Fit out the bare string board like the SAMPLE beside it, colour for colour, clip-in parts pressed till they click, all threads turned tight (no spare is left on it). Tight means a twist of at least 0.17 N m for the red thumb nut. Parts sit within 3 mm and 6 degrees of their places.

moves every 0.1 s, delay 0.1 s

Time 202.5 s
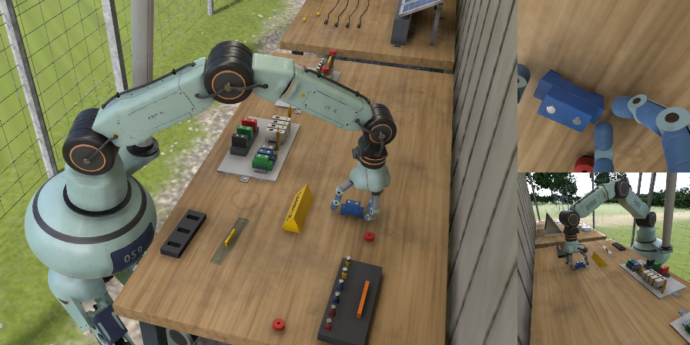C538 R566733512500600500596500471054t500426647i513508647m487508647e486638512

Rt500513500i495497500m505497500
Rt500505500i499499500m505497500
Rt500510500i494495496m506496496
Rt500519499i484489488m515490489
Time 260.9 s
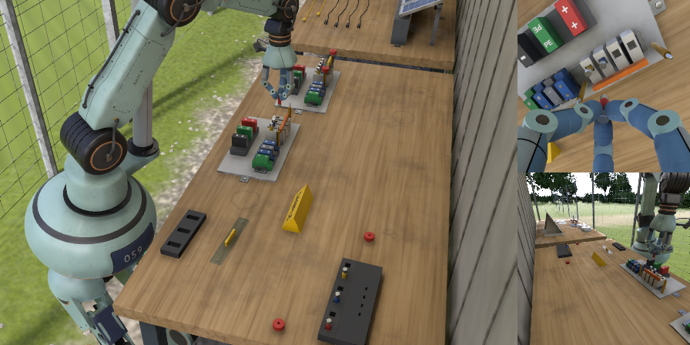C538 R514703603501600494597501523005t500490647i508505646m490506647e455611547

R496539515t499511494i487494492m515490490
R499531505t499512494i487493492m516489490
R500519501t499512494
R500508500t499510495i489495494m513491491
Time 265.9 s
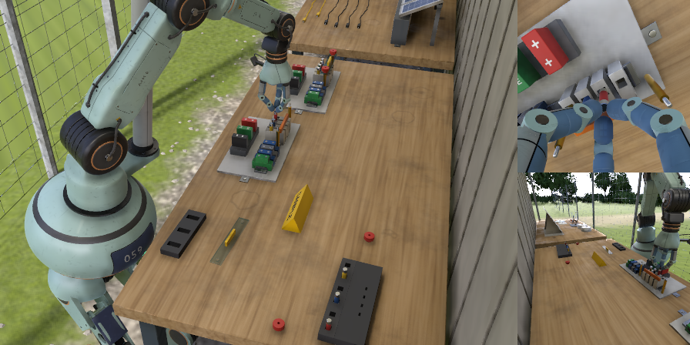C538 R514713605500600500597500523003t500491647i509505646m492504647e458614549

Rt500504500i496497500m504498500
R500501500t500502499i497498500m502499499
R500502500t500506497i494496497m507496496
R500503500
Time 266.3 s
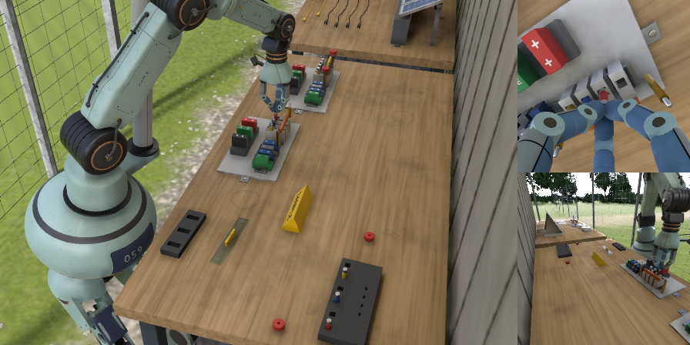C538 R514713605500600500597500523000t500493648i507504648m493504648e458614549

R500504500
R500504500
R500505499t500508497i492495496m509494495
R499506499t500512494i487493492m514491491
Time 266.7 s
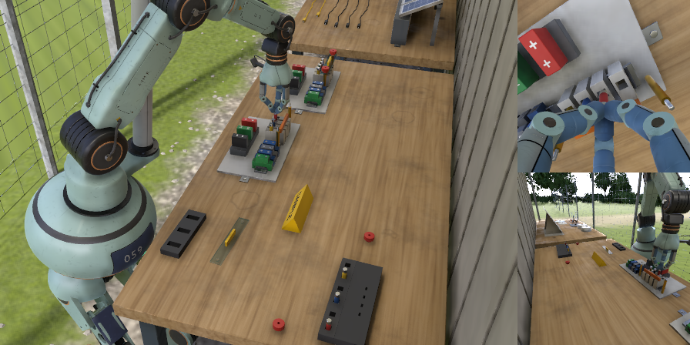C538 R514714605500600500597500523000t500493647i507504647m494504647e458614549

R499508499t500513493i485491490m516490489
R499509500
R500510500t500513493
R500511500
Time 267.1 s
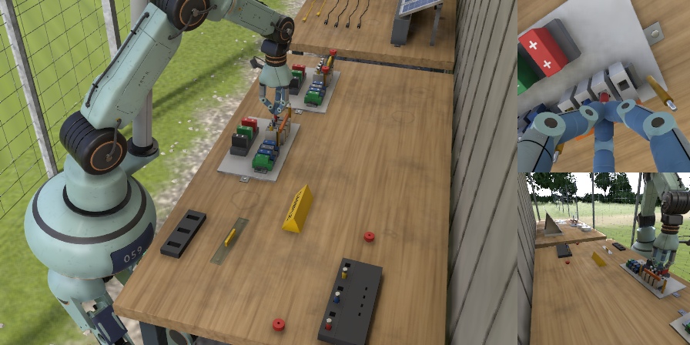C538 R513715604500600500597500523000t500494647i506504647m494504647e458614549

R500512500
R500513500
R501514500i486492491
R501515500
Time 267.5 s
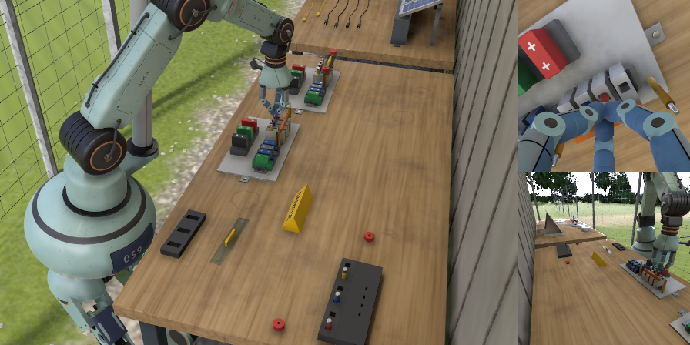C538 R513716604500600500597500523000t500494647i506504646m494504647e459614549

R500515500
hold
R501501501500500500500
R501501500
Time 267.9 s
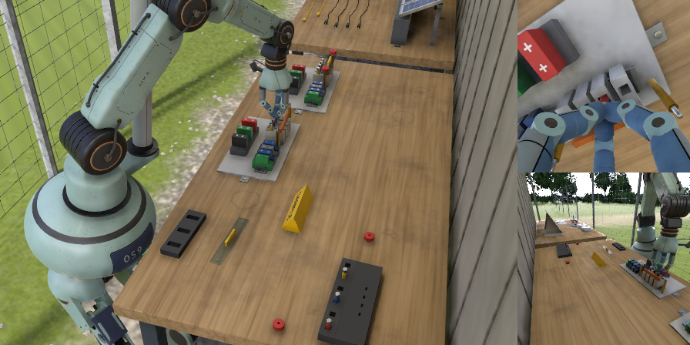C538 R513717604500600500597500523000t500494647i506504646m495504647e459615550

hold
hold
R500502500
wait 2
R500503500499500501500
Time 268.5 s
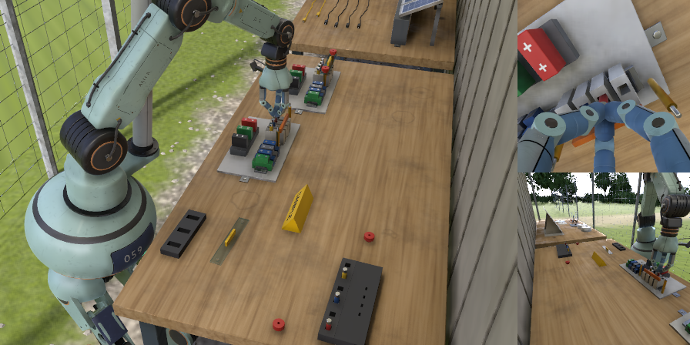C538 R513717605500600500597500523000t500495647i506504647m495504647e459614549

R500504499
R500506500
R500508500
R500509500
